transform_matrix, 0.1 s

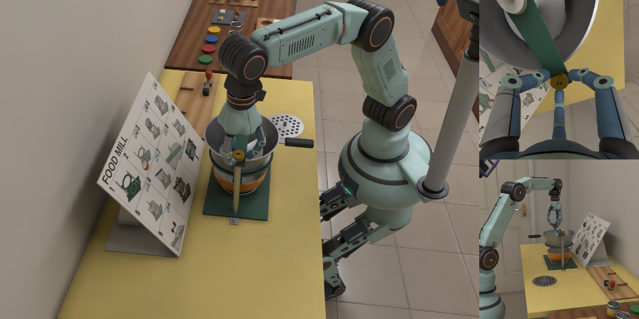R 490 173 230, 0 0 -100, -24 97 0, 34, tips 0 -25 146, 22 12 147, -22 13 146. Base. Camera 682 814 882, -21 -67 -71, -97 26 4
matrix: -0.971 -0.240 0.002 0.490 -0.240 0.971 0.003 0.173 -0.002 0.002 -1.000 0.230; gripper: 0.034; thumb: 0.000 -0.025 0.146; index: 0.022 0.012 0.147; middle: -0.022 0.013 0.146
base: 0.000 0.000 0.000

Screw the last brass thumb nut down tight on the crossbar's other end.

matrix: -0.876 -0.483 0.001 0.490 -0.483 0.876 -0.006 0.173 0.002 -0.005 -1.000 0.230; middle: -0.021 0.013 0.146
